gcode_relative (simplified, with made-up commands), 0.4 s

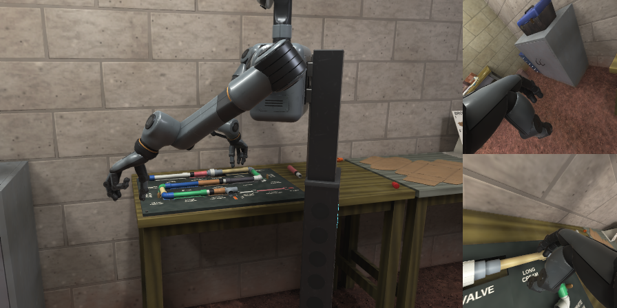R 310 -379 76, 0 1 -100, -23 -97 -1, 56, tips 17 11 123, 27 83 125, 6 83 124, -13 40 66. L 384 455 185, 0 1 -100, -99 -14 0, 56, tips 16 -11 123, 27 -83 124, 6 -83 124, -13 -40 67. Base. Camera -177 1362 543, 28 -93 -23, -96 -28 0

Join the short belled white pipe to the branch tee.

T1 G91 G1 X0.7 Y-4.6 Z-0.3 A-0.2 B0.2 C-0.5 S56.4
T2 G91 G1 X0.0 Y0.0 Z0.0 A0.0 B0.0 C0.0 S56.4
